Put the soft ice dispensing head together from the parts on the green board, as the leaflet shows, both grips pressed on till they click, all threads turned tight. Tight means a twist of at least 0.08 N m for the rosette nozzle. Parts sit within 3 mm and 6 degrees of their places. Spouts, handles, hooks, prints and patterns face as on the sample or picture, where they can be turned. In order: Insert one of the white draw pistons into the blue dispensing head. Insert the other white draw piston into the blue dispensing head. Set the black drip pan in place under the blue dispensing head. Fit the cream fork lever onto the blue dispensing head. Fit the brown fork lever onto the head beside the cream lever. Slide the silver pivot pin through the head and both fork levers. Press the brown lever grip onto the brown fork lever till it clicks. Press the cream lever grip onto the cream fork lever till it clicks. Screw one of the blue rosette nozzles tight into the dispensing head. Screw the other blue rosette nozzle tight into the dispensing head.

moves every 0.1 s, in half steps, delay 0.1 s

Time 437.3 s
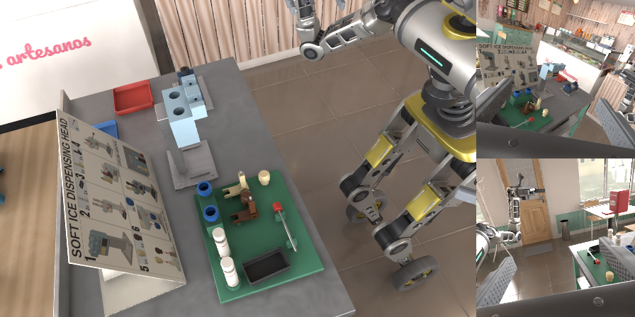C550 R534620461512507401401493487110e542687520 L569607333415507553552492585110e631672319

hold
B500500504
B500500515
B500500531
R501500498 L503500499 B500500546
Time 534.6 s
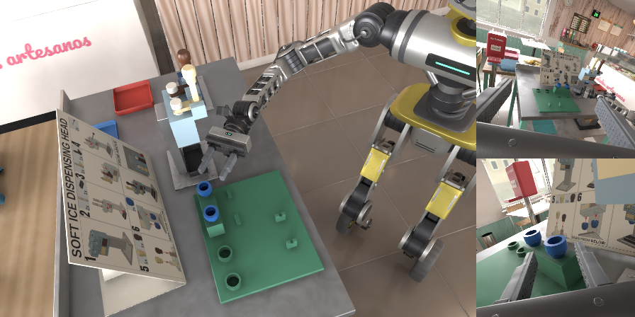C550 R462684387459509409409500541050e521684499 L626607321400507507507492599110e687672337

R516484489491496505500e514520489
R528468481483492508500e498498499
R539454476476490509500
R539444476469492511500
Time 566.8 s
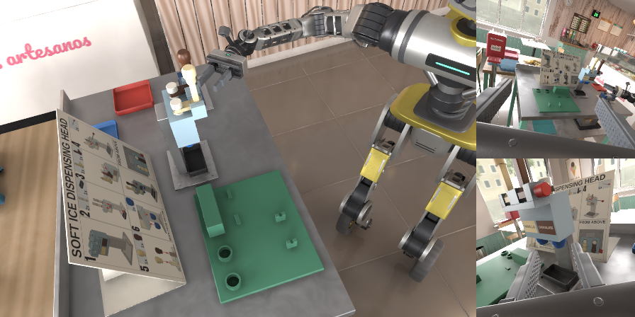C550 R459663448450500413413500550042e548674531 L626607321400507507507492599110e687672337

hold
hold
hold
hold
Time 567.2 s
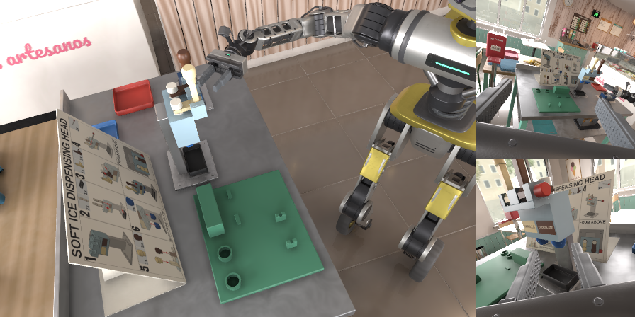C550 R459663448450500413413500550042e548674531 L626607321400507507507492599110e687672337

done
